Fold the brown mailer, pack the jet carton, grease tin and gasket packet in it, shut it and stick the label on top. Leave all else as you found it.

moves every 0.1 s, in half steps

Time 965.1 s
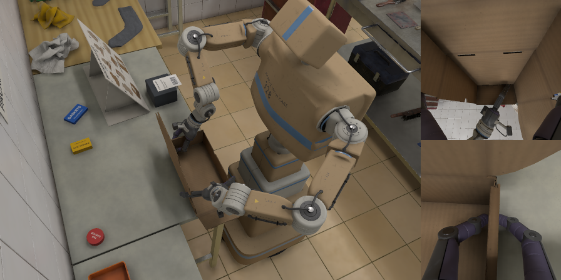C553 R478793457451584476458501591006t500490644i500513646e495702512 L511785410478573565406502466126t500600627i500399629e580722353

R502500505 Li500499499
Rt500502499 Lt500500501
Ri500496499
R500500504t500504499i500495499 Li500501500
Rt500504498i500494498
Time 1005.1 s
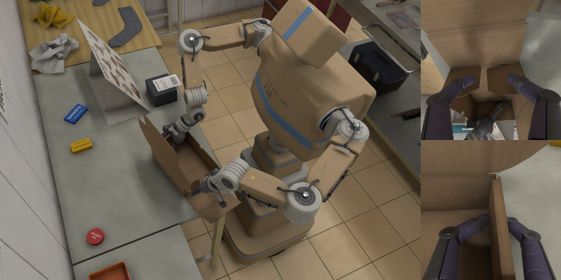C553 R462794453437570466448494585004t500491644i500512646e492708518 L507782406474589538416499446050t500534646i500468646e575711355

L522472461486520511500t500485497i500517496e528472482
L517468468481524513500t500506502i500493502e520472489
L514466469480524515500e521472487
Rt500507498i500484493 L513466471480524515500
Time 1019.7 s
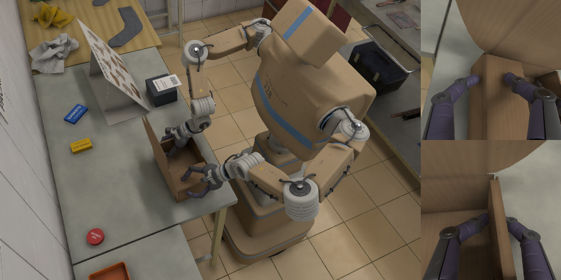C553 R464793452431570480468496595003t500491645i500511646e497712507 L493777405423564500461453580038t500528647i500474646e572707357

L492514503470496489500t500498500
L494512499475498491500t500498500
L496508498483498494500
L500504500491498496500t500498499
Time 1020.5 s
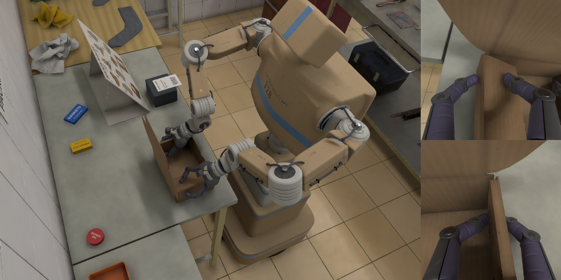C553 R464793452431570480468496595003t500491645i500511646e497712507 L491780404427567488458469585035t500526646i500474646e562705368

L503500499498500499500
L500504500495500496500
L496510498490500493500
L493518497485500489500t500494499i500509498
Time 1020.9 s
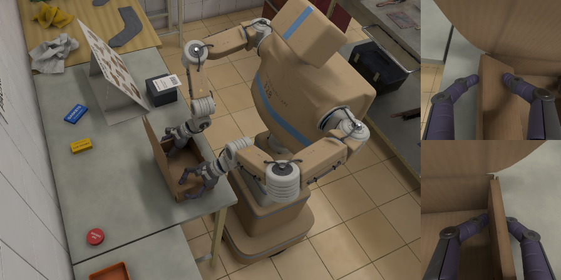C553 R464793452431570480468496595003t500491645i500511646e497712507 L491782404429569485457475587035t500525646i500474646e561705370

L494524495483502484500
L494524495486502483500
L494522495488502484500t500494498i500508498
L496518494491500485500t500493498i500507498
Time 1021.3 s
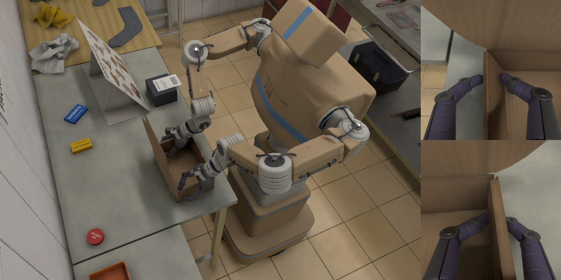C553 R464793452431570480468496595003t500491645i500511646e497712507 L489787402437575479456489589022t500520645i500482645e557706376

L499514493492500488500t500493498i500507498
L501512494492500490500t500493499i500506499
L502512495488500492500t500491498i500507499
L503510497486500498500t500489497i500508498
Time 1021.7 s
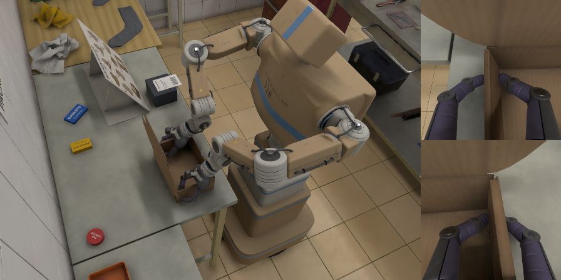C553 R464793452431570480468496595003t500491645i500511646e497712507 L489790401442577473456498590015t500518645i500486644e554706381

L504510500483500503500t500489496i500510497
L504508500488500503500t500489496i500511496
Lt500489497i500512496
Li500513495
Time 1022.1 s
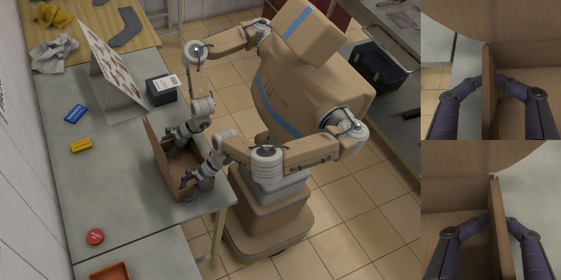C553 R464793452432570480468496595003t500491645i500511646e497712507 L489791401441574468456504590009t500513644i500488644e552708385

Lt500489496i500514494
Lt500488496i500516494
Lt500488495i500517493
Lt500488495i500518493
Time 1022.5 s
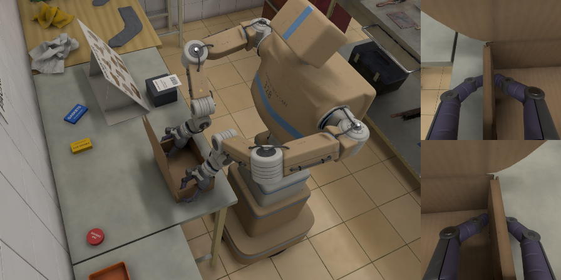C553 R464793452431570480468496595003t500491645i500511646e497712507 L489791401441574468456504590004t500511644i500490644e552708385

Lt500488494i500518492
hold
Lt500489495i500516493
L501498503499500502500t500491496i500513495
L503498503497500503500t500492497i500511496
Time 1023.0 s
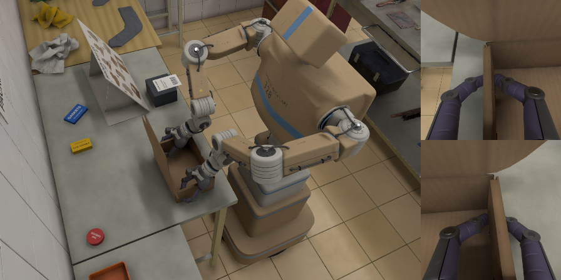C553 R464793452431570480468496595003t500491645i500511646e497712507 L489791401441574467456505590004t500511644i500490644e552708385

L503498503495500506500t500493498i500510497
L503498503494500508500i500509497
L503500503495500506500t500494497
L501502503498500505500t500493497
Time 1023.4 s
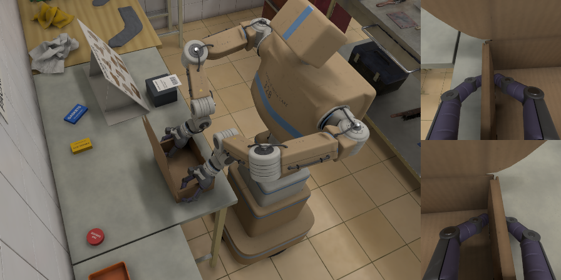C553 R464793452431570480468496595003t500491645i500511646e497712507 L489791401438569464456506589005t500511644i500489645e551709387

L501506503498500505500t500494498i500508498
L501508503t500494498i500509497
L500510500498500504500
L500514500i500511496
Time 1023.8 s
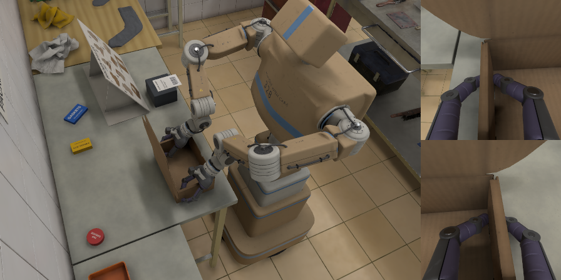C553 R464793452431570480468496595004t500491645i500511646e497712507 L489792401437568463455506589005t500510644i500489646e551710388

L500516500498500505500
L501520498499502508500
L499522497498502510500
L500522496
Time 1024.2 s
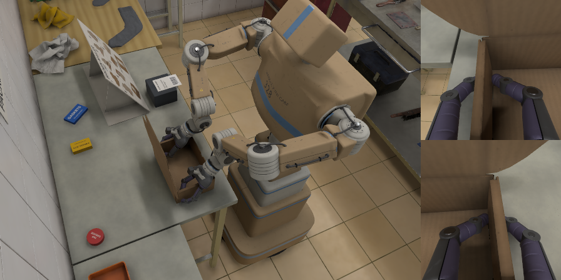C553 R464793452432570480468496595003t500491645i500511646e497712506 L489793401437568461453507588005t500508644i500487646e550712389

L502520496t500497499
L502518495500506511500
L502516495
L502512496500508511500
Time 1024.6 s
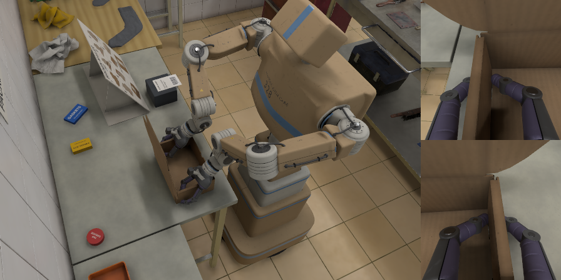C553 R465793452432570480468496595003t500491645i500511646e497712506 L488794401437567460453508588005t500507644i500486647e550713391

L503510497
hold
hold
L503510497504508506500t500494497i500519491
L503508497505508504500t500492496i500522489
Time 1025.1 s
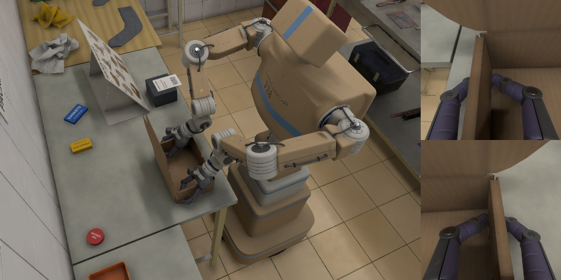C553 R465793452432570480468496595003t500491645i500511646e497712506 L488794401438567460453508588005t500507643i500486647e550713391

L503506497506506501500i500523489
L502504496508506497500
L501502498511506494500
L503500499513506490500
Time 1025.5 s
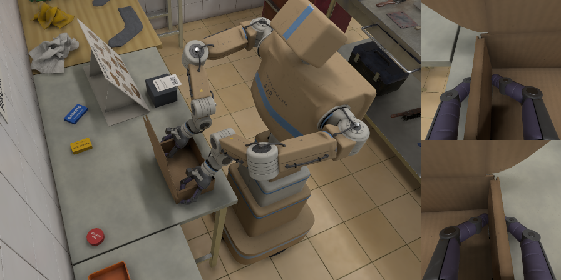C553 R465793451432570480468496595003t500491645i500511646e497712506 L488794401440571462453507588004t500507643i500487646e550712390

L502498501512504488500
L501496503512502488500
L501496503511502490500i500520490
L501496503512502492500
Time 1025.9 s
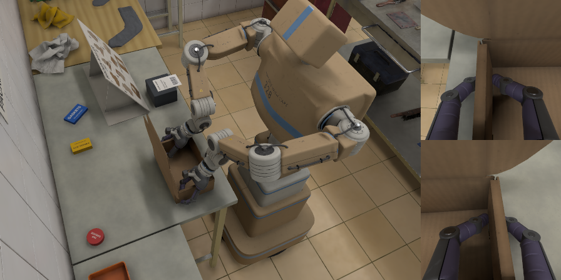C553 R464793451432570480468496595003t500491645i500511646e497712506 L488794401446578467454505588004t500508643i500488646e551709387

L501496503512502497500t500493497i500517493
L501496503513500499500t500497499i500510496
L502496501511500500500i500509497
L502496501508500501500
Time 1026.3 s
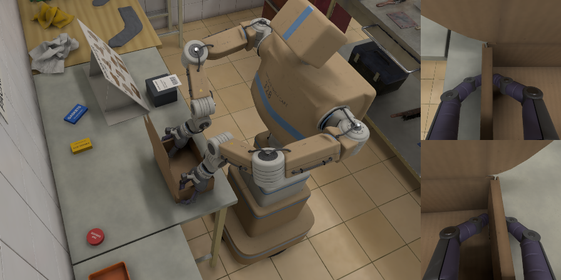C553 R464793452432570480468496595003t500491645i500511646e497712507 L488794401448582475454498589005t500509644i500487646e553708382

Lt500497499i500508497
hold
hold
L501498503499500502500t500495498i500510496
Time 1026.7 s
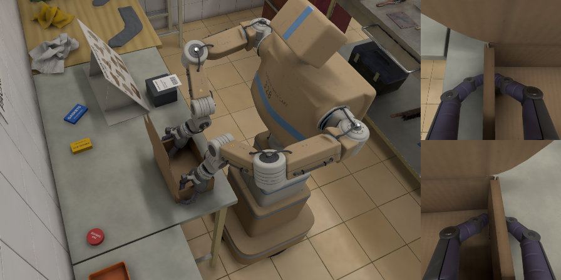C553 R464793452432570480468496595003t500491645i500511646e497712507 L488794401448582477454496589006t500509644i500487646e554708381

L501498503497500503500t500494497i500511495
L503498503494500504500t500496498i500509497
L503498503493500506500t500495498i500510496
L503500503494500508500t500497498i500508497
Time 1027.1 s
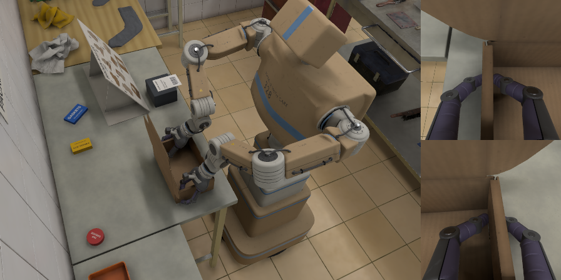C553 R464793452432570480468496595003t500491645i500511646e497712507 L488794401446580474454498589005t500509644i500487646e553709382

L501504503495500511500t500498499i500505498
L499506502496500509500i500506498
L499508502496500509500t500497499i500508498
L500512500495500511500t500496498i500510496
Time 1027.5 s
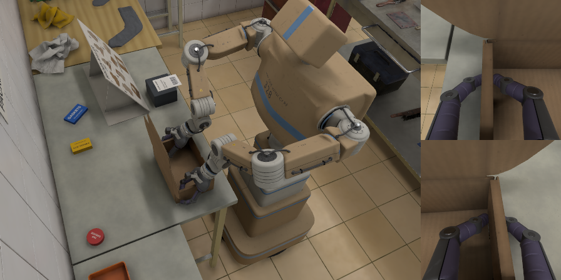C553 R464793452431570480468496595003t500491645i500511646e497712507 L488794401440575471454498589006t500509644i500487647e553710383

L500516500495500511500t500495498i500512496
L500520500492500512500i500515493
L500520500492500514500t500495498i500516493
L500520500
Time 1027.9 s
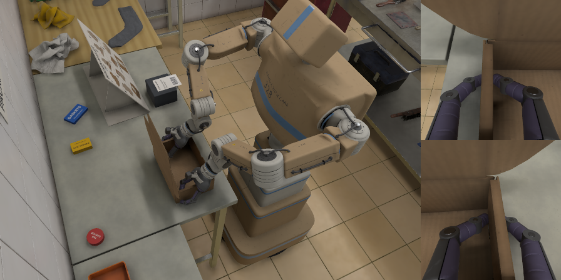C553 R464793452431570480468496595003t500491645i500511646e497712506 L488794401439573470454498589005t500508644i500487646e553711383

L500520500494502513500
hold
hold
hold
R503500503499500502500t500504498i500489495 L500514500495500511500t500497499i500508497
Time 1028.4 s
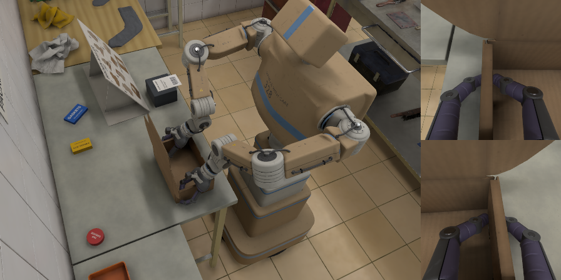C553 R464793452431570480468496595004t500491645i500511646e497712507 L488794401439574470454498589005t500508644i500487646e553711383

R503498503497500503500t500501500i500499500 L502508501497500507500t500499500i500501500
Rt500498500i500502500 L501502503498500505500t500502500i500498500
Rt500496500i500504500 L501498503498500504500t500504500i500496500
R505494504498498499500t500488500i500510500 L502496501t500513501i500490500
